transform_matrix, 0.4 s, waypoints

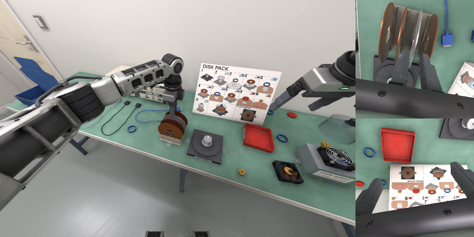R 395 -350 307, 30 0 -95, 0 100 0, 110. L 536 20 165, 0 0 -100, 95 -31 0, 18. Base. Head 0 46. Camera 121 0 536, 70 0 -72, 0 -100 0
right matrix: -0.955 0.000 0.297 0.395 0.001 1.000 0.004 -0.350 -0.297 0.004 -0.955 0.307; gripper: 0.110
left matrix: 0.313 0.950 -0.001 0.536 0.950 -0.313 0.003 0.020 0.002 -0.001 -1.000 0.165; gripper: 0.018
base: 0.000 0.000 0.000
head: 0.000 0.797

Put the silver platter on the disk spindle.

left matrix: 0.316 0.949 -0.001 0.535 0.949 -0.316 0.005 0.017 0.004 -0.003 -1.000 0.133
